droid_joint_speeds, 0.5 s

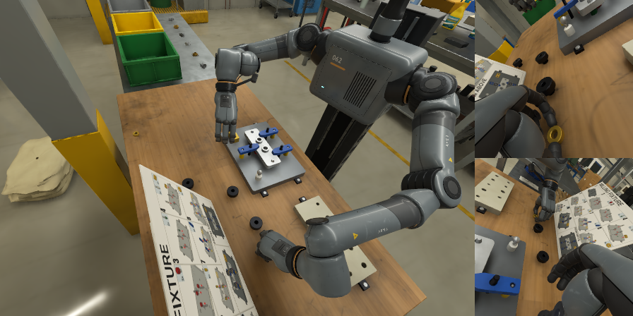R joints 35 58 -25 123 71 -75 7, 540 -137 132, 0 0 -100, 65 76 0, 40, tips 17 19 123, 26 75 125, 6 75 124, -15 75 121. L joints 53 44 -39 65 96 -78 -66, 655 212 -2, 1 -1 -100, -9 100 -1, 10, tips 17 -27 107, 25 -63 108, 6 -44 74, -13 -40 65. Torso joints 604. Base. Camera 878 262 626, -45 -46 -76, -77 64 7

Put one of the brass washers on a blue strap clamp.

[0.00, 0.00, 0.00, 0.00, 0.00, 0.00, 0.00, 0.58, 0.000, 0.000, 0.000, 0.000, 0.000, 0.000, 0.000, 0.000, 0.000, 0.000, 0.000, 0.000, 0.00, 0.02, 0.01, 0.05, 0.00, -0.02, 0.04, 1.00, -0.001, -0.006, -0.001, -0.002, 0.005, -0.002, 0.000, 0.000, -0.008, 0.000, 0.000, -0.009, 0.000, 0.000, 0.000, 0.000]
